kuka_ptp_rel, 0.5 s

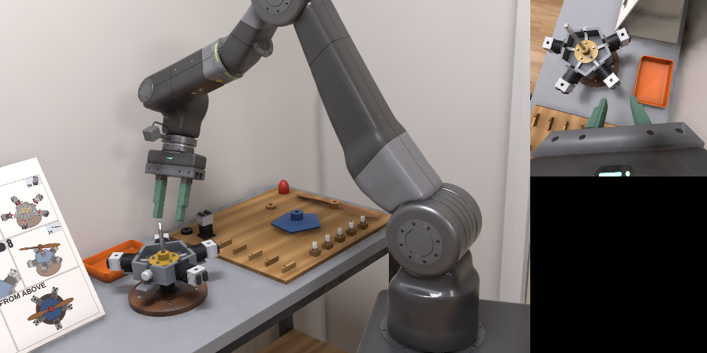R joints 16 41 73 27 73 -108, 577 -105 926, 5 44 -90, 99 -12 0, 40. Torso joints 405. Base. Camera -26 988 1424, 32 -89 -33, -94 -32 -6

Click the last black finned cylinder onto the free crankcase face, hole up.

PTP_REL {A1 1.08, A2 -7.60, A3 13.02, A4 -5.51, A5 -25.39, A6 49.91}
